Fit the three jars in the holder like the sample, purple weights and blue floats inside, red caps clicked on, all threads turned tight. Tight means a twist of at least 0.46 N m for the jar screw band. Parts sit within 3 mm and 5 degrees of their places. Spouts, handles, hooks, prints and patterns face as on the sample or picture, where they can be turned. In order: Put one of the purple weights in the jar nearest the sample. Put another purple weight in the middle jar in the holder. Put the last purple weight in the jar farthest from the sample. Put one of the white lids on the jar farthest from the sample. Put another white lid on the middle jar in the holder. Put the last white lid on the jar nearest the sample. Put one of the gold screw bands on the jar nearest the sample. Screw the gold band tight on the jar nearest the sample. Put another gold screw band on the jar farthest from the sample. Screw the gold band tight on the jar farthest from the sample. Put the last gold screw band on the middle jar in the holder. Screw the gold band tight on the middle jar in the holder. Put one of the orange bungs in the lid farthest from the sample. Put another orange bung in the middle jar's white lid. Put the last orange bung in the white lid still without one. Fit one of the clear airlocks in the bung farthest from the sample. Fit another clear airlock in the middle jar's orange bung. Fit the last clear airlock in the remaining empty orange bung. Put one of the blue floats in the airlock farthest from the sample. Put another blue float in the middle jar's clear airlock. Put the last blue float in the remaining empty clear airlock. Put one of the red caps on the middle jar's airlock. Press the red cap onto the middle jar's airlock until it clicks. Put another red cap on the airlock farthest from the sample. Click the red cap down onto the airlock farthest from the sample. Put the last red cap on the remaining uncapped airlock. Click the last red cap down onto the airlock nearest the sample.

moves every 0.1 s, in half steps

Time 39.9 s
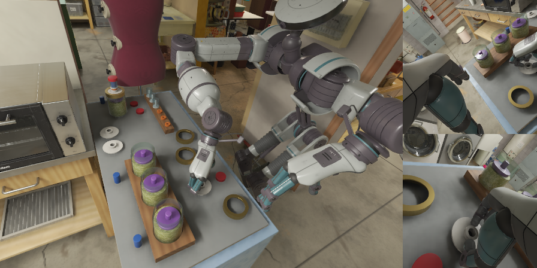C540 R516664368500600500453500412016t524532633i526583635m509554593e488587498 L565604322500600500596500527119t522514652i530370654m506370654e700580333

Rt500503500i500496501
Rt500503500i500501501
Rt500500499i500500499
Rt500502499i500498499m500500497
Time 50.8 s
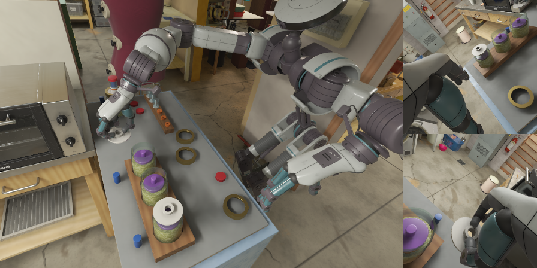C540 R439631394499600501425500434013t524535633i526580635m509555581e483575524 L565604322500600500596500527119t522514652i530370654m506370654e700580333

R565458428
R570478425
R571494422
R572500419499502498500
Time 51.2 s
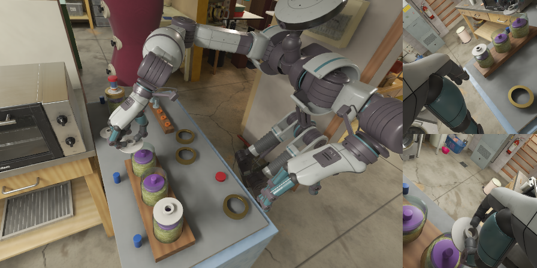C540 R456625375500600501425500434013t524535633i526580635m509555581e486570510 L565604322500600500596500527119t522514652i530370654m506370654e700580333

R571500422
R570498425
R565498428
R556500438
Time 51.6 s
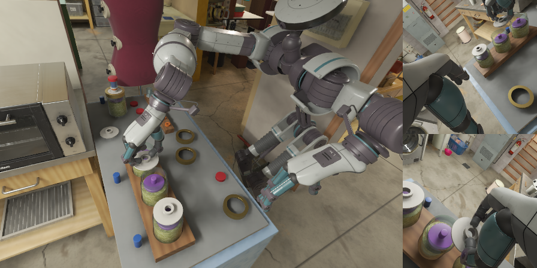C540 R469625361500600501424501435013t524535633i526580635m509555581e490569494 L565604322500600500596500527119t522514652i530370654m506370654e700580333

R544504451
R532508466500502500500
R522508479
R509506490
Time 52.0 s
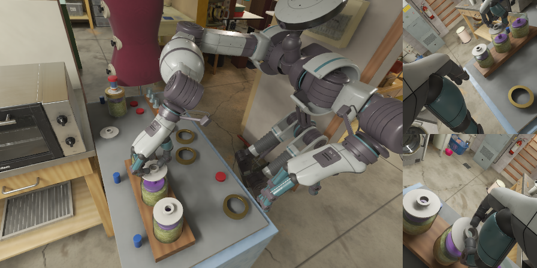C540 R477626353500600501423501436013t524535633i526580635m509555581e493569486 L565604322500600500596500527119t522514652i530370654m506370654e700580333

hold
R500500500
hold
R500500500
R500508500499500503500
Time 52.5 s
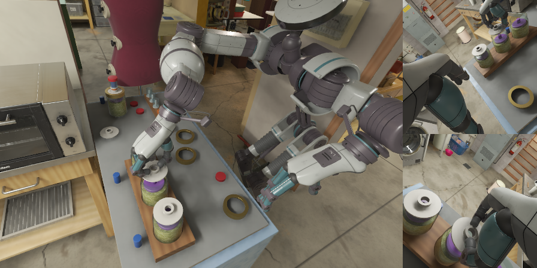C540 R477627353500600501424500436013t524535633i526580635m509555581e493569486 L565604322500600500596500527119t522514652i530370654m506370654e700580333

R498518501
R498524501498500501500
R498526501498500501500
R500522500
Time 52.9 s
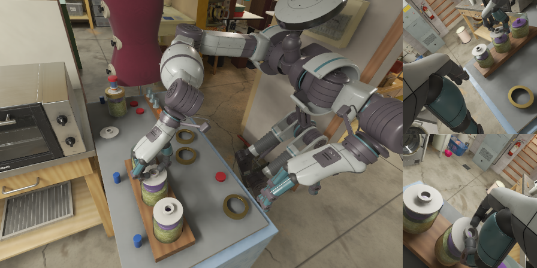C540 R476632353499600500424499436013t524535633i526580635m509555581e493572486 L565604322500600500596500527119t522514652i530370654m506370654e700580333

R500516500
hold
R501504502
hold
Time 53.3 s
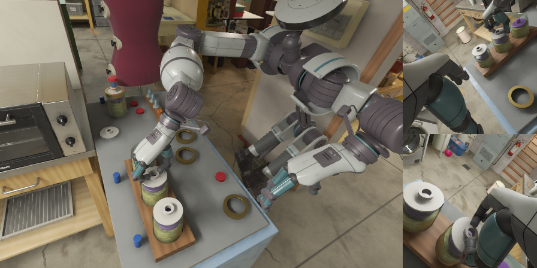C540 R476633353499600500424499436013t524535633i526580635m509555581e493573486 L565604322500600500596500527119t522514652i530370654m506370654e700580333

hold
hold
R500498500t500501500i500499500
Rt500499500i500501500
hold
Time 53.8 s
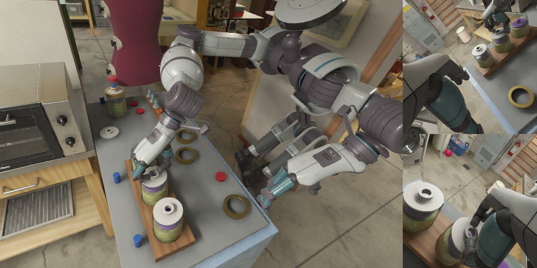C540 R476633353499600500424499436014t524534633i526581635m509555581e493573486 L565604322500600500596500527119t522514652i530370654m506370654e700580333

Rt500499500i500501500
R500496500t500499500i500501500
R498478501t500496500i500503499
R494462507t500493500i499507500m500499503
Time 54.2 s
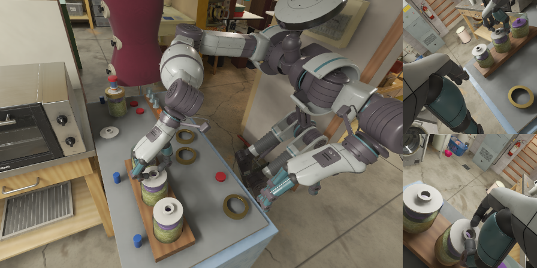C540 R476630353499600499424499436018t524531633i526584635m509555581e493572486 L565604322500600500596500527119t522514652i530370654m506370654e700580333

R477464530t500493500i499508500m500500507
R457478555500502500500t500496500m500500508
R440492574m500500507
R433502583500502500500m500500505
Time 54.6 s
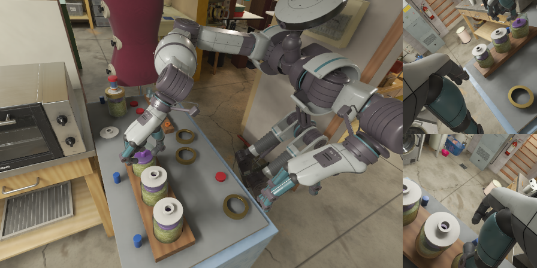C540 R466626365498600499423498436026t524526633i525591635m509554590e489569496 L565604322500600500596500527119t522514652i530370654m506370654e700580333

R430506586502502499500
R432508586502502499500
R432510586500504500500m500500501
R434516585
